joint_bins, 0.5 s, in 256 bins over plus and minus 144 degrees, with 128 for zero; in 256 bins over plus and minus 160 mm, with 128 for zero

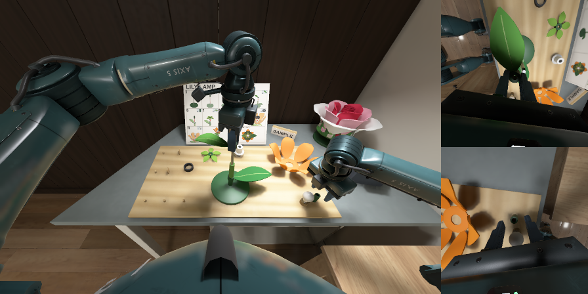R joints 51 68 -61 123 -119 99 121, 380 -337 74, 9 -25 -96, -94 -34 0, 42. L joints 100 9 -83 89 -80 99 152, 416 -35 253, 1 0 -100, 94 -34 1, 21. Torso joints 428. Base. Head 0 42. Camera 113 -1 513, 74 0 -67, 0 -100 0

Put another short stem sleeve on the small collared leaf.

128 128 128 128 128 128 128 98 128 127 127 126 127 128 127 39 128 128 128 128 128 128
